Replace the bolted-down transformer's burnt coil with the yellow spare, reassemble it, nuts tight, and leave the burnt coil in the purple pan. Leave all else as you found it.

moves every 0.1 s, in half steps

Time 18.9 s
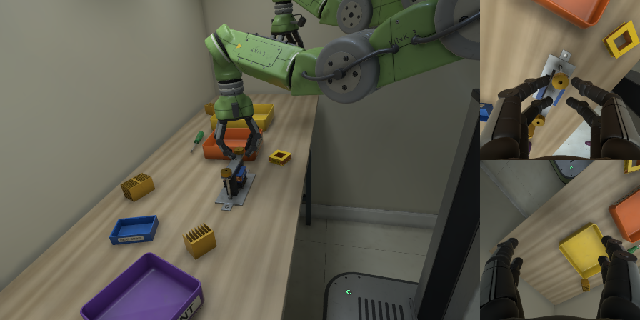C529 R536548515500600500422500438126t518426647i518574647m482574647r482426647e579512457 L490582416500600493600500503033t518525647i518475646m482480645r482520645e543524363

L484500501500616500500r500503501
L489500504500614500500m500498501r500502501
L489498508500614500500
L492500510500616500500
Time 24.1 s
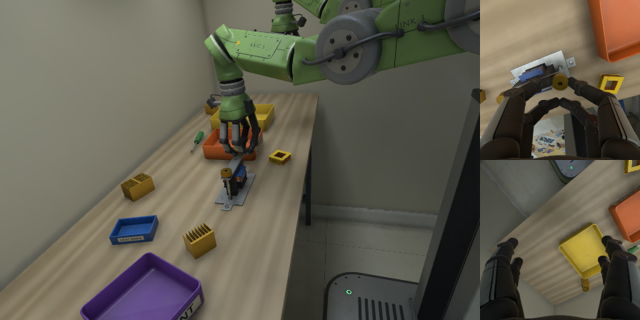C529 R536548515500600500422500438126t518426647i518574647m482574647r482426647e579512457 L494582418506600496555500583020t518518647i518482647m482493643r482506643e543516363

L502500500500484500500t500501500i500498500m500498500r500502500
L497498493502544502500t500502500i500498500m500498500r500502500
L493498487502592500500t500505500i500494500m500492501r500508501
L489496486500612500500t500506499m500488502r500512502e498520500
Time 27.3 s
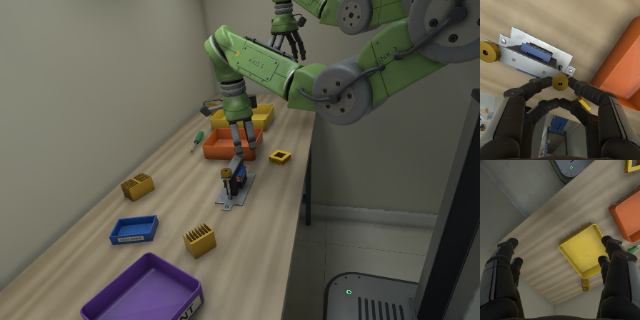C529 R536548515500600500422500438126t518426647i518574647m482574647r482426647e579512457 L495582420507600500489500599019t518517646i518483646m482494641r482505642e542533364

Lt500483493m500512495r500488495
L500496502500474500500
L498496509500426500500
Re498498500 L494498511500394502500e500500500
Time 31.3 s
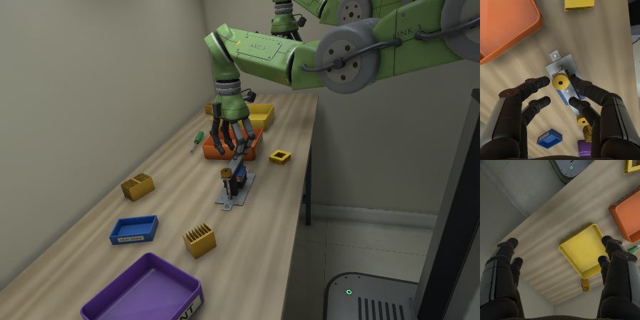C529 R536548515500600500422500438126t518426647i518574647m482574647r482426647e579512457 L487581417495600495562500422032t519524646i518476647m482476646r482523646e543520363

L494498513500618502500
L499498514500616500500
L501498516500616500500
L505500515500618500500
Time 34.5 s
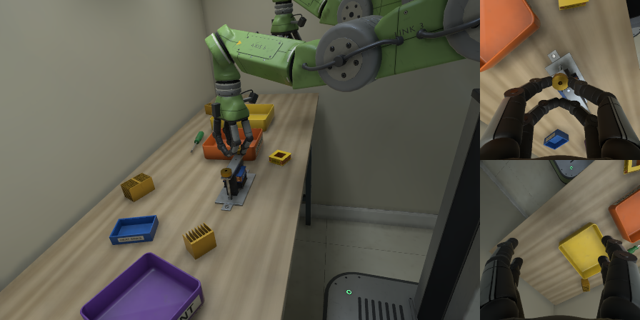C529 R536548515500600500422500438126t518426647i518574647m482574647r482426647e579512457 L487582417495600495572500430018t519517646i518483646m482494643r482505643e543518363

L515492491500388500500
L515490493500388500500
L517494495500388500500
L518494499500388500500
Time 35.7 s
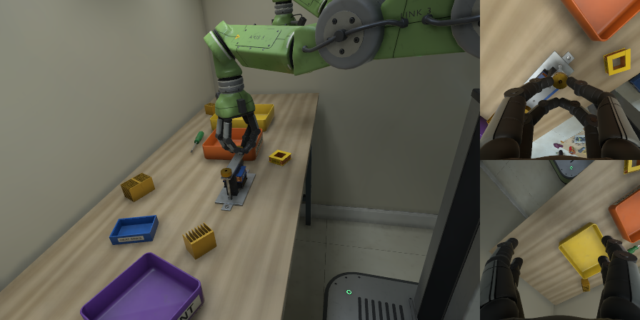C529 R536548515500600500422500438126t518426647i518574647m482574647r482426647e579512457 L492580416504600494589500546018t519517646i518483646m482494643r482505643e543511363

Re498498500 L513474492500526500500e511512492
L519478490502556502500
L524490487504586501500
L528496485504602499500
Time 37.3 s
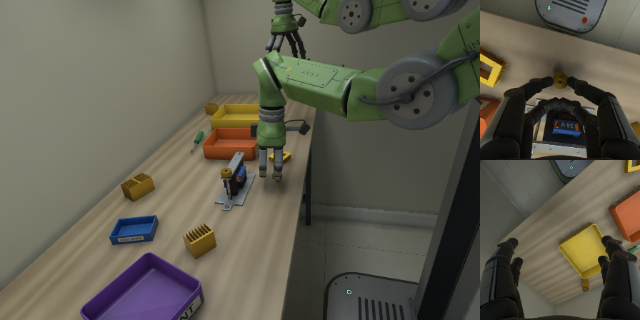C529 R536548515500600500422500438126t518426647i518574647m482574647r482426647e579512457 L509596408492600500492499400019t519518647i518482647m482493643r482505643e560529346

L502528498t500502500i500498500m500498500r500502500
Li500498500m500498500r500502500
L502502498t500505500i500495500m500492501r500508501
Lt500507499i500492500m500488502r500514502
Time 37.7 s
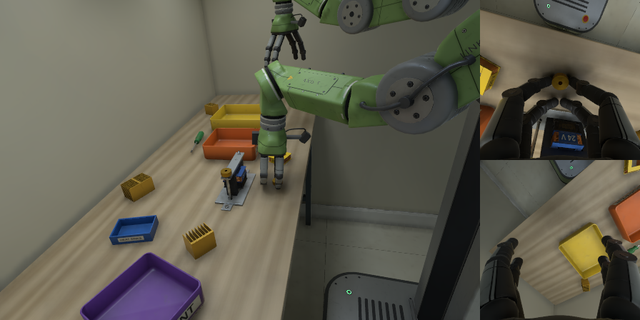C529 R536548515500600500422500438126t518426647i518574647m482574647r482426647e579512457 L509601408491600500492499400024t519520647i518480646m482490643r482509643e560531346

Li500491500m500487503r500514503
Lt500504500i500491500r500511502
L502496500t500499500m500494501
L502478500i500495501
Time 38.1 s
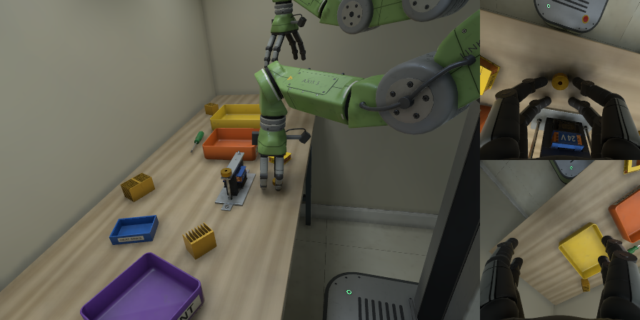C529 R536548515500600500422500438126t518426647i518574647m482574647r482426647e579512457 L509601408491600500492499400039t519526646i518471646m482477646r482523646e560531346

L502452498i500501500
L499422496500504500500i500504500r500501500
L497404496500512498500i500505500
L486412492497532496500
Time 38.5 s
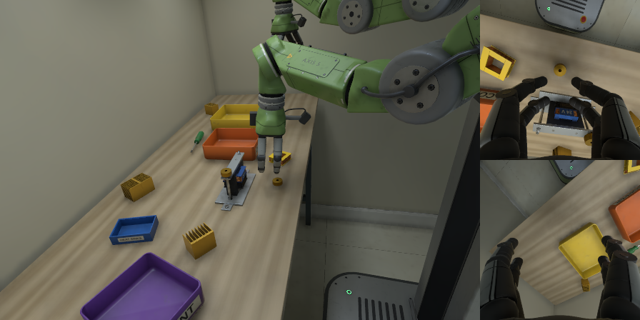C529 R536548515500600500422500438126t518426647i518574647m482574647r482426647e579512457 L509588408491600501490500401036t519525646i518472646m482476646r482524646e561526345

L475432486495554497500
L469460485495576497500
L469482485495594495500
L468494484497600494500
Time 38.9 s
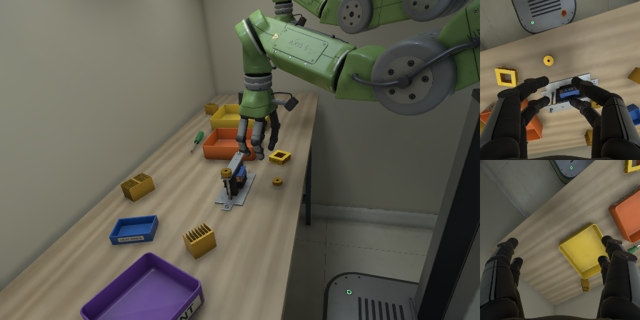C529 R536548515500600500422500438126t518426647i518574647m482574647r482426647e579512457 L503576405495600501437498422034t519525646i518475646m482475646r482524646e557524348

L466496482499602496500
L464498482500602498500
L464498482500602498500
L464498480502602500500
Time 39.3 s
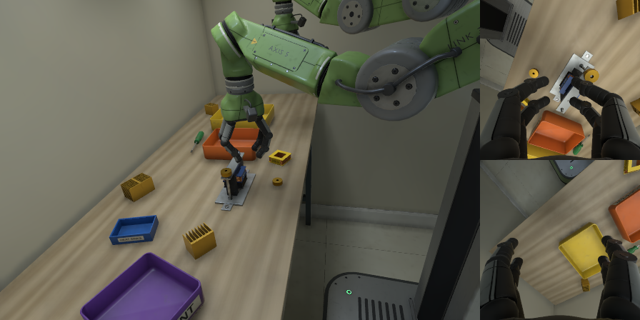C529 R536548515500600500422500438126t518426647i518574647m482574647r482426647e579512457 L495576402500600503401501488034t519525646i518475646m482475646r482524646e553526350

L464496482504600499500
L466498484504598499500
L470502483504592499500
L479516488504562501500
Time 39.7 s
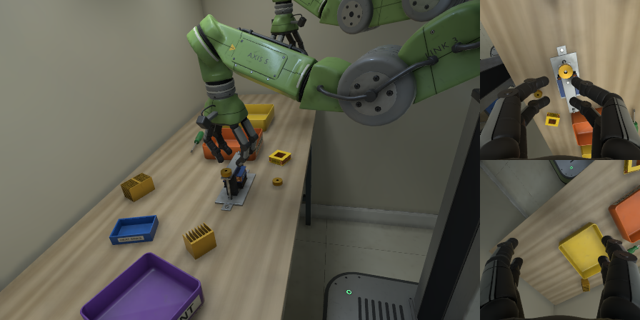C529 R536548515500600500422500438126t518426647i518574647m482574647r482426647e579512457 L488576399504600505414501551034t519525646i518475646m482475646r482524646e547528352

L491528494502528502500t500498500i500502500m500502500r500499500
L497528496500510502500t500493500i500508500m500507500r500493500
L500522498t500489500i500512500m500511500r500489500
L502512498t500495500i500505500m500504500r500495500
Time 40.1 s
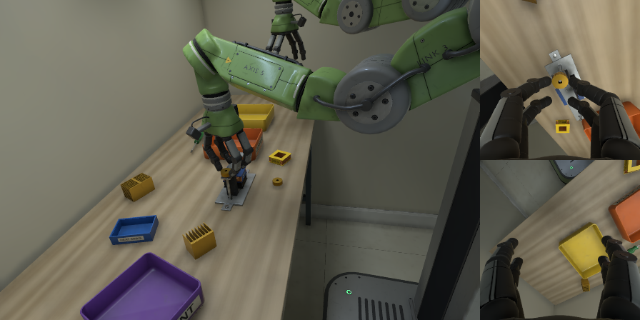C529 R536548515500600500422500438126t518426647i518574647m482574647r482426647e579512457 L486581398505600505427500569026t519520646i518479647m482479646r482521646e546531352

Lt500494498i500510496m500509497r500491497
L502502498t500485493i500524488m500521490r500480490
Lt500475487i500536479m500533481r500468481
Lt500475486i500536479r500473484
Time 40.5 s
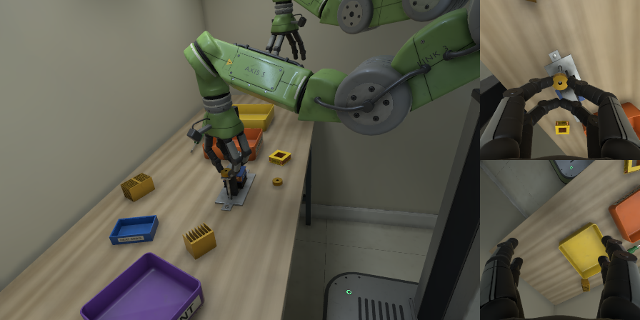C529 R536548515500600500422500438126t518426647i518574647m482574647r482426647e579512457 L486582398504600505427500568018t519517646i518483645m482495641r482506641e546532352

Lt500473486i500538479m500524486r500477487
L498498500500474500500
L493498503500426500500
L489500504500394500500r500477486
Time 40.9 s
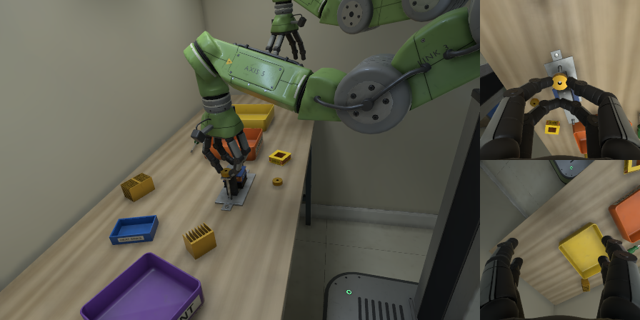C529 R536548515500600500422500438126t518426647i518574647m482574647r482426647e579512457 L485582398503600506412500547017t519516645i518483646m482496641r482505641e546531352

L486500503500386500500
L486498499502384500500
L485498495502384500500
L486500492500384500500
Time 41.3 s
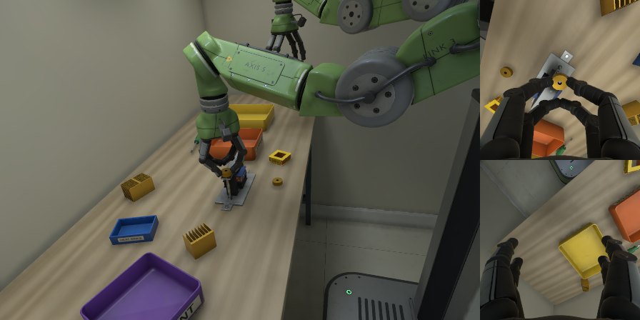C529 R536548515500600500422500438126t518426647i518574647m482574647r482426647e579512457 L481582398498600507407500462017t519516645i518483646m482496641r482505641e546528352

L488498488500384500500
L489498486500382500500
L493500483500382500500
L497498482500384502500
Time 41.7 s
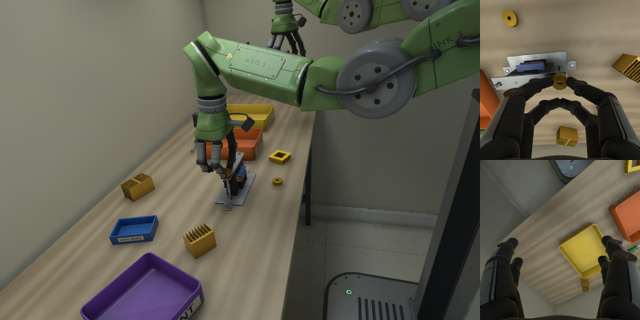C529 R536548515500600500422500438126t518426647i518574647m482574647r482426647e579512457 L479582396494600502471500404017t519516645i518483646m482496641r482505641e547525352

L499498482500384502500
L503500483500384500500e498490500
L507500482500384500500
L509500484500384500500
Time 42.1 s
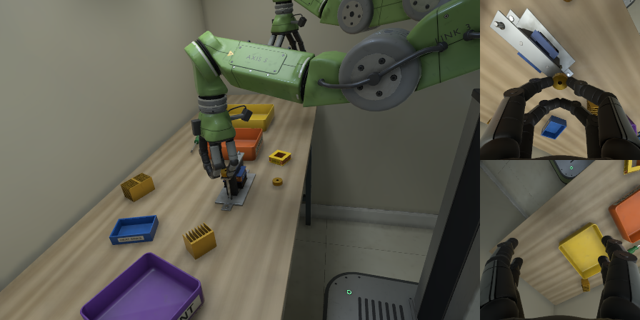C529 R536548515500600500422500438126t518426647i518574647m482574647r482426647e579512457 L479582392494600496555500417017t519516645i518483646m482496641r482505641e547522352

L512500488500382500500
L514498489500382500500
L515498493500384500500
L516500497500384500500e498492500
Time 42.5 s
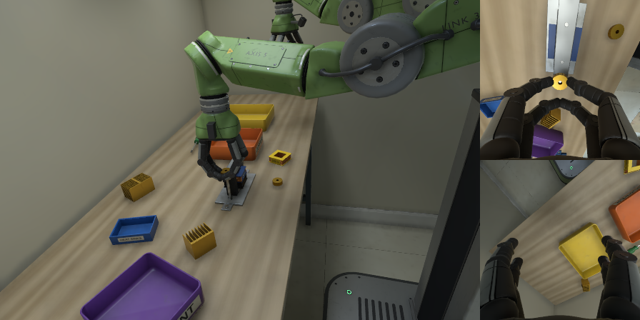C529 R536548515500600500422500438126t518426647i518574647m482574647r482426647e579512457 L483582390499600493600500490017t519516645i518483646m482496641r482505641e547517352

L516500499500384500500e498500500
L517500503500382500500e498500500
L514500508500382500500e498500500
L512500510500384500500t500486495i500521492m500512494r500487494e498500500
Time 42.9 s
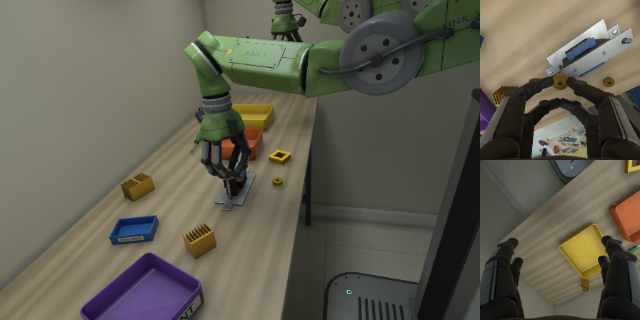C529 R536548515500600500422500438126t518426647i518574647m482574647r482426647e579512457 L486582392505600495570500571017t519516645i518483646m482496641r482505641e547517352

L510500510502384500500t501500500i500501500m500501500r500499500e498498500
L506500509502410500500t500501500i500499500m500499500r500501500
L503500504500456500500t500501500i500499500m500499500r500501500
L501500496500514500500t500501499i500499499m500499499r500501499
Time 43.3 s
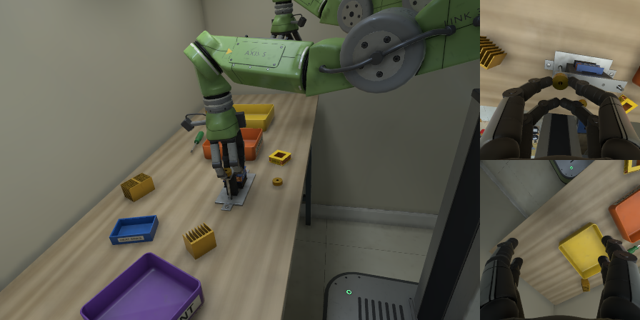C529 R536548515500600500422500438126t518426647i518574647m482574647r482426647e579512457 L487582394507600499515500599022t519519646i518481646m482493642r482507642e547516352

L498498488500572500500t500502500i500498500m500498500r500502500
L495498485500606500500t500505500i500495500m500489502r500510502
L491498485500614500500t499506500i500495500m500487503r500512503
L489498486500614500500t499505501m500487504r500512504
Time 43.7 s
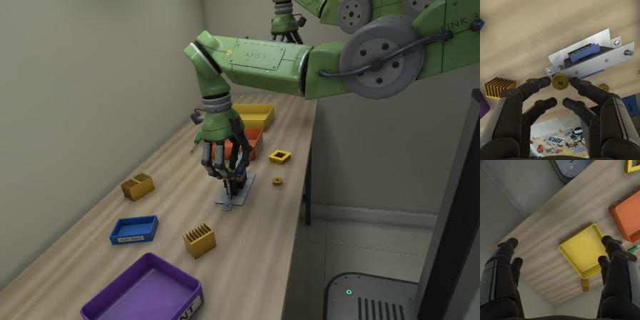C529 R536548515500600500422500438126t518426647i518574647m482574647r482426647e579512457 L486582391505600495574500567030t519524646i518477646m482485644r482515643e547519351

L486498490500616500500t500500501i500499501r500508503
L485498495500616500500m500495502r500505502
L485498497500614500500
L486500501500614500500m500498500
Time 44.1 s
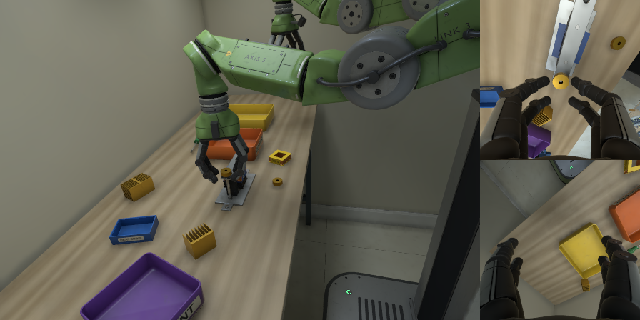C529 R536548515500600500422500438126t518426647i518574647m482574647r482426647e579512457 L482582390499600493599500486032t519524647i518476647m482477647r482523646e547523352

L485500505500616500500r500501500
L487498508500616502500
L492498510500614502500
L494498511500614500500
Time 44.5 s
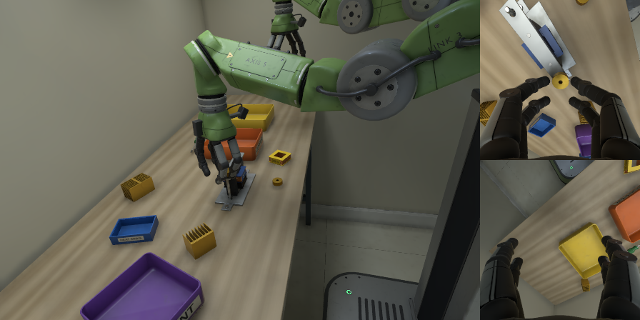C529 R536548515500600500422500438126t518426647i518574647m482574647r482426647e579512457 L479582392494600496562500421031t519524647i518476647m482476646r482523646e547526352

L496500513500614500500
L499500514500616500500
L503498516500616500500
L507498515500614500500
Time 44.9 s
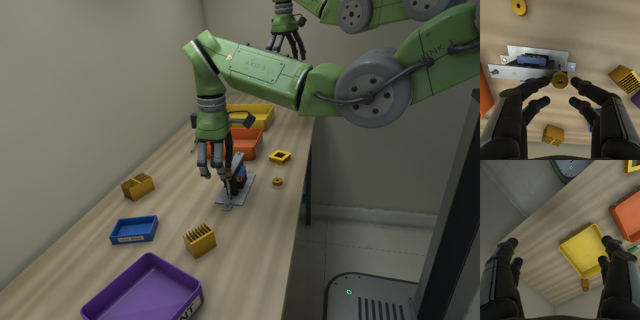C529 R536548515500600500422500438126t518426647i518574647m482574647r482426647e579512457 L478582396494600502469500405031t519524647i518476647m482476646r482524646e546529352

L510498512500614500500
L514500510500616500500
L518500507500616500500
L517498503502614500500
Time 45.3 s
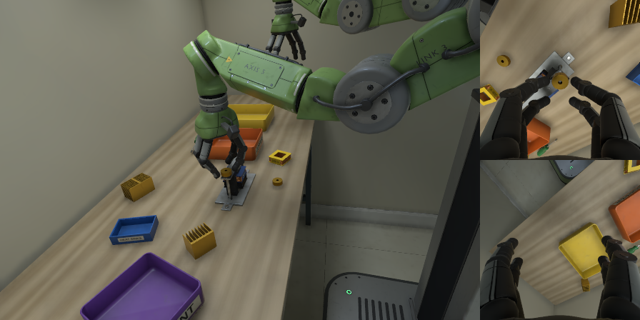C529 R536548515500600500422500438126t518426647i518574647m482574647r482426647e579512457 L481582398497600506411500454031t519524647i518476647m482476646r482524646e546531352

L516500499502614500500
L518502497500614500500
L517502493500614502500
L516500489500616502500t500494500i500506500m500505500r500495500
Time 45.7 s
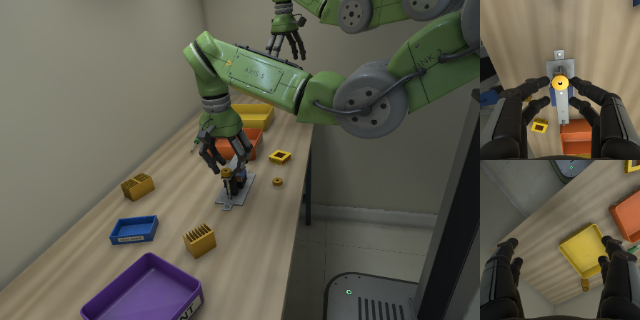C529 R536548515500600500422500438126t518426647i518574647m482574647r482426647e579512457 L485582398503600506412500548031t519524647i518476647m482476646r482524646e546533352

L514500487500614500500m500511500r500489500
L510500488500588500500t500494499i500506499r500490500
L505500493500542500500t500494500i500506500m500505500r500495500
Lt500494498i500508498m500506498r500494498e491520506
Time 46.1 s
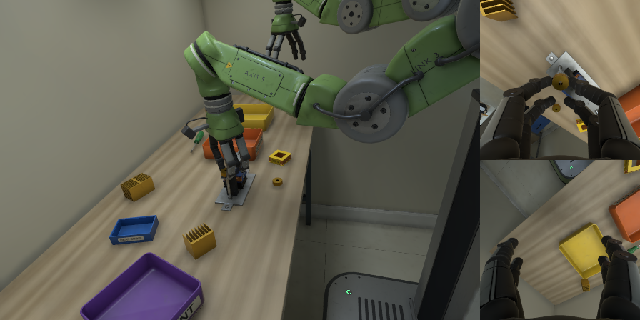C529 R536548515500600500422500438126t518426647i518574647m482574647r482426647e579512457 L487582396506600503457500590021t519518647i518481647m482486647r482514647e546535352

Lt499484493i500523490m500519491r500481491
Lt499475486i500536479m500531481r500469481
L502498498500500500500t500473486i500538478m500528482r500471482
Lt500472485i500540477m500526483r500474483
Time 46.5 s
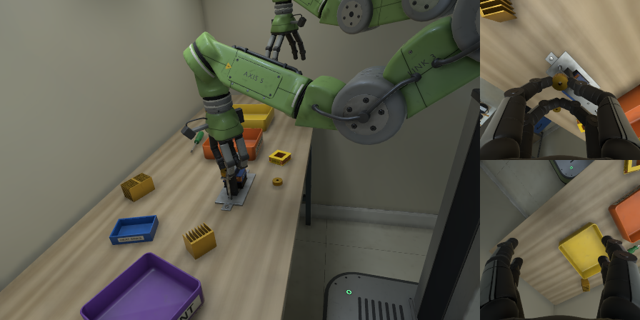C529 R536548515500600500422500438126t518426647i518574647m482574647r482426647e579512457 L487582396506600503457500590018t518516646i518483646m482495642r482505642e546535352

L500496500500474500500t500475488i500536481m500522487r500477487
L495496507500428500500t500477489i500533483m500520489r500480489
L491498508500398500500t500478490i500531484m500518490r500482490
L489498506500388500500t500479491i500530485m500517491r500483491
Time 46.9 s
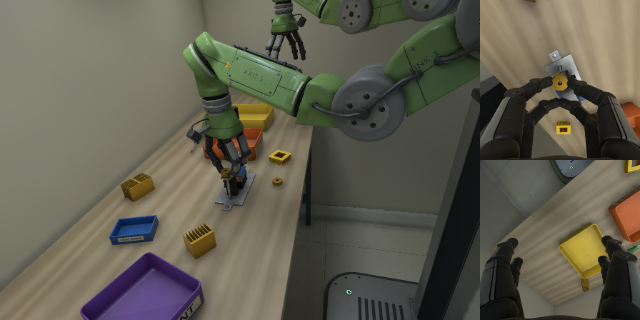C529 R536548515500600500422500438126t518426647i518574647m482574647r482426647e579512457 L486582398505600505428500569017t518516646i518483646m482495642r482505642e546534352

L487498505500386500500t500480492i500529487m500516492r500484492
L486498503500388500500t500481492i500528487m500515492r500485492
L486496499500388502500
L485498495500388502500m500515493r500486493
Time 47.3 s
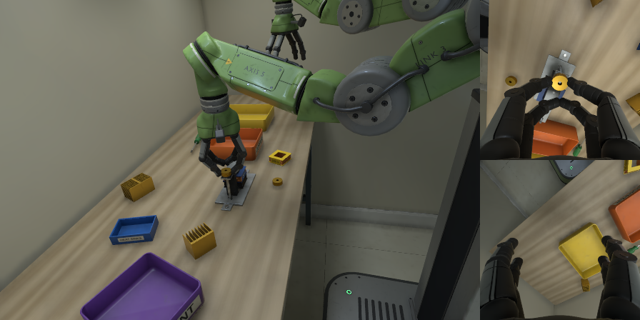C529 R536548515500600500422500438126t518426647i518574647m482574647r482426647e579512457 L482582399499600507402500480018t518516647i518482647m482494642r482505643e546532352

L486498492500386500500i500527488m500514493
L488498488500386500500
L489498486500388500500
L493498485500388500500
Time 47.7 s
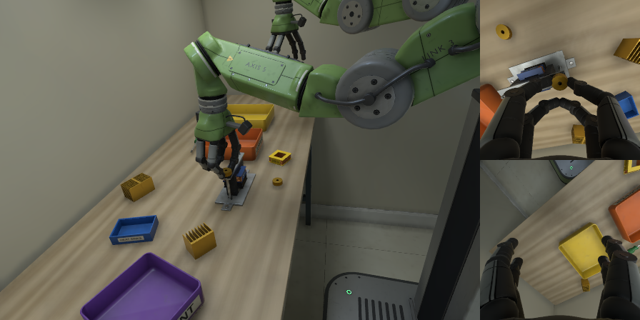C529 R536548515500600500422500438126t518426647i518574647m482574647r482426647e579512457 L479582397494600504442500419018t518516647i518482647m482494643r482505643e546529352

L497498482500386500500
L499498482500388500500
L503498483500388500500
L507498482500386500500
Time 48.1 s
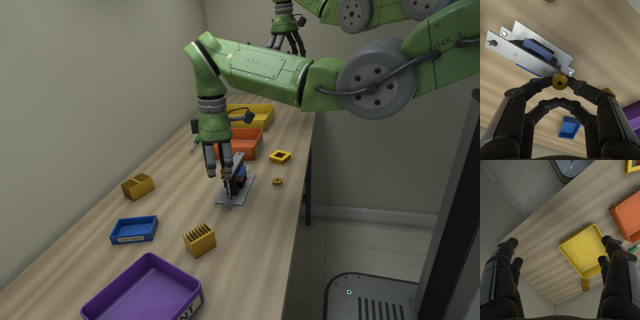C529 R536548515500600500422500438126t518426647i518574647m482574647r482426647e579512457 L479582393494600497533500406018t518516647i518482647m482494643r482505643e547525352

L509498484500386500500
L512498486500386500500
L512498490500388500500
L515498493500388500500
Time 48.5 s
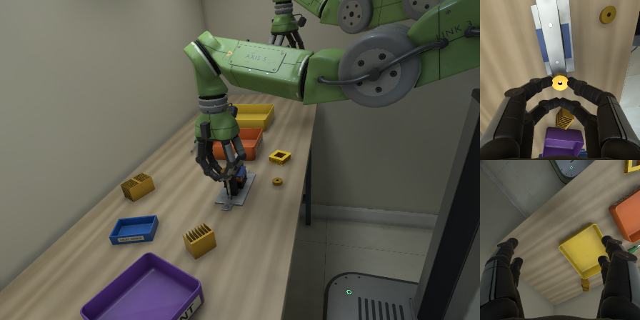C529 R536548515500600500422500438126t518426647i518574647m482574647r482426647e579512457 L481582391497600494589500454018t518517647i518483647m482494643r482505643e547521352

L515498495500386500500
L516498499500386500500t500482492i499526488
L516498501500386500500
L515498505500388500500i499526488
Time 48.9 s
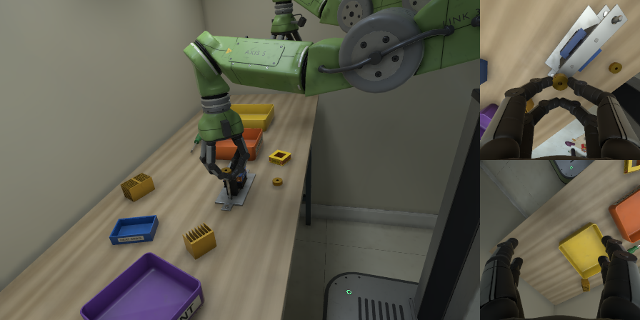C529 R536548515500600500422500438126t518426647i518574647m482574647r482426647e579512457 L485582391504600494588500547018t518517647i518483647m482494643r482505643e547516352

L514498508500388500500t500490497i499514495m500507497r500493497
L510498510500386500500t500499500i500501500m500501500r500499500
L508498509500412500500t500501500i500499500m500499500r500501500
L505498503500458500500t500501500i500498500m500499500r500501500
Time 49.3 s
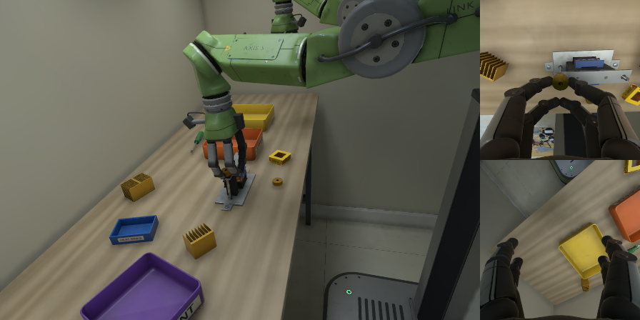C529 R536548515500600500422500438126t518426647i518574647m482574647r482426647e579512457 L487582393507600498529500596021t518519648i518481647m482493644r482506644e547511352

L501500496500516500500t500502499i500498499m500498499r500502499
L496498489500572500500i500498500m500498500r500502500
L493498485500604500500t500507499i500494499m500489501r500512501
L491498485500614500500t500505500i500496500m500487503r500513503
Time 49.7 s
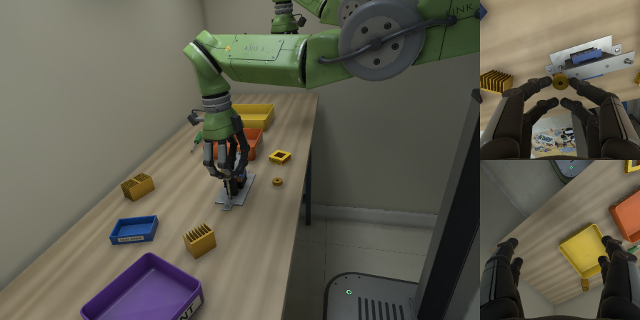C529 R536548515500600500422500438126t518426647i518574647m482574647r482426647e579512457 L486582392505600495566500575027t518522647i518479647m482490643r482510643e547513352

L488498488502616500500m500488503r500512503
L486498492500616500500t500499500m500492502r500508502
L485500495500614500500
L484500499500614500500
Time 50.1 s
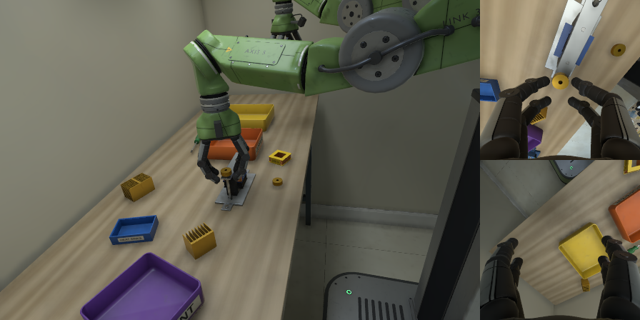C529 R536548515500600500422500438126t518426647i518574647m482574647r482426647e579512457 L483582390500600493600500498032t518524647i518476647m482477646r482522646e547517352

L484498503500616500500
L487498507500616500500
L489500508500614500500
L492500512500614502500
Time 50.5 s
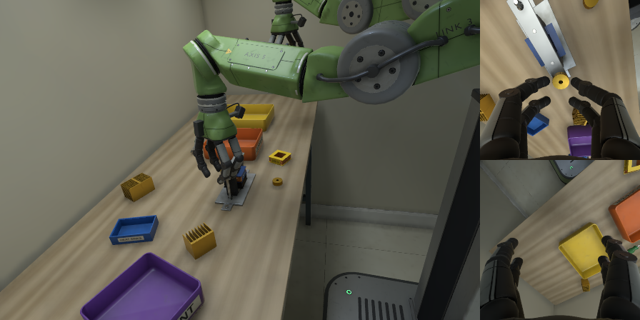C529 R536548515500600500422500438126t518426647i518574647m482574647r482426647e579512457 L479582392495600495562499422032t518524647i518476647m482477646r482523646e547521352

L496498513500616500500
L499498514500616500500
L501498514500614500500
L505500513500614500500
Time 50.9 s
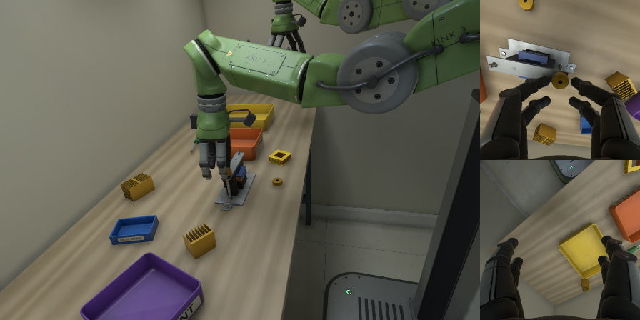C529 R536548515500600500422500438126t518426647i518574647m482574647r482426647e579512457 L478581395493600501480500402032t518524647i518476647m482477646r482523646e547524352

L508500513500616500500
L512498512502616500500
L514498510502614500500
L517500505500614500500
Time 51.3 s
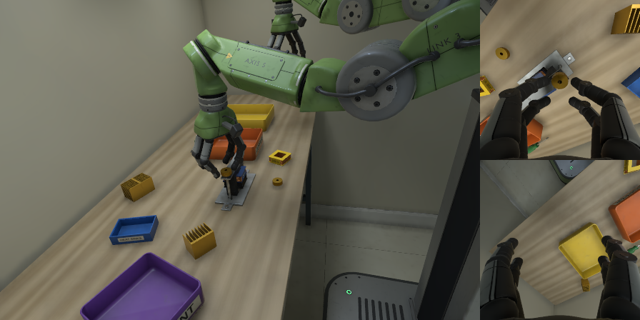C529 R536548515500600500422500438126t518426647i518574647m482574647r482426647e579512457 L481581398497600506412500453032t518524647i518476647m482477646r482523646e547527352

L518500501500614500500
L518500499500614500500
L515500495500616502500
L517502491500616500500
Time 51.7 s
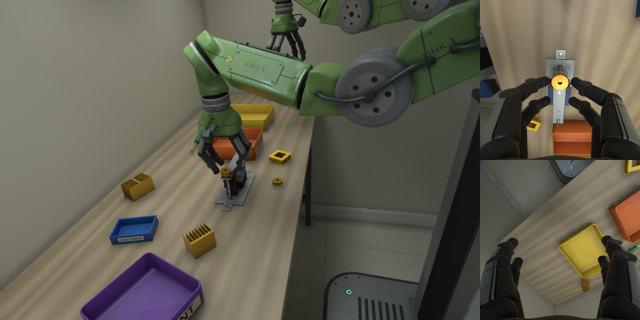C529 R536548515500600500422500438126t518426647i518574647m482574647r482426647e579512457 L484582399502600506407500537032t518524647i518476647m482477646r482523646e547529352

L516500489500614500500t500494500i500506500m500505500r500495500
L512500486500614500500t500489500i500511500m500510500r500490500
L508500486500588500500t500496499i500507498m500506499r500494499
L505498493500542500500t500491496i500514494m500514495r500486495
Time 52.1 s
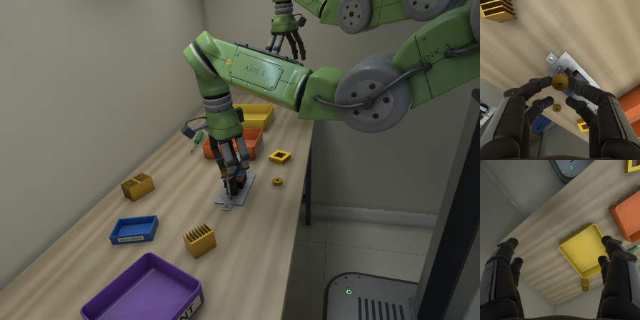C529 R536548515500600500422500438126t518426647i518574647m482574647r482426647e579512457 L487582396506600503457500590021t518518647i518481647m482482646r482518646e546531352

Lt500486493i500522490m500519491r500481491
Lt500484493i500523490m500519491r500481491
Lt500483493i500524490m500513494r500487494
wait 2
L502496500
hold
